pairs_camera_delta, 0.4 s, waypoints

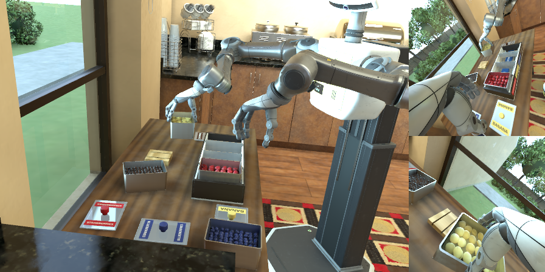R -97 -75 1552, -11 92 37, -99 -8 -10, 101, tips 9 -7 134, 26 110 135, 7 109 136, -11 110 131. L 144 6 989, -7 93 37, 70 31 -64, 57, tips 13 -14 134, 25 -87 136, 7 -87 135, -11 -88 131. Base. Camera 660, 7 -93 -37

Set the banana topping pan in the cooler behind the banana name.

R: position x=+49 y=-4 z=-71 rotation rx=+1.5 ry=-19.8 rz=-7.7 grip=-15 thumb thumb_x=+0 thumb_y=+50 thumb_z=+0 index index_x=-2 index_y=-27 index_z=+4 middle middle_x=+0 middle_y=-16 middle_z=+0 ring ring_x=+0 ring_y=-9 ring_z=+1 | L: position x=+0 y=+0 z=+0 grip=-1 thumb thumb_x=+0 thumb_y=+0 thumb_z=+0 index index_x=+0 index_y=+0 index_z=+0 middle middle_x=+0 middle_y=+0 middle_z=+0 ring ring_x=+0 ring_y=+0 ring_z=+0 | base forward=+0 left=+0 turn_left=+0.0
